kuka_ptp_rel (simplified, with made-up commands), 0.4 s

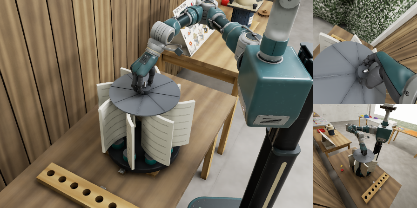R joints 91 70 -86 128 85 -57 13, 446 -137 1036, 1 0 -100, 68 73 1, 33, tips 14 20 124, 25 68 125, 7 67 125, -10 43 56, -22 42 51. Torso joints 709. Base. Camera 416 863 1801, -2 -76 -64, -100 -1 4

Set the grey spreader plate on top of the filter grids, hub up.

PTP_REL {A1 -0.26, A2 0.03, A3 -0.13, A4 0.07, A5 -0.30, A6 0.23, A7 0.06}
GRIP(33.5)
SET_thumb({thumb_x -4.4, thumb_y -38.0, thumb_z 12.2})
SET_index({index_x 3.6, index_y 20.7, index_z 6.8})
SET_middle({middle_x 0.7, middle_y 17.2, middle_z 7.0})
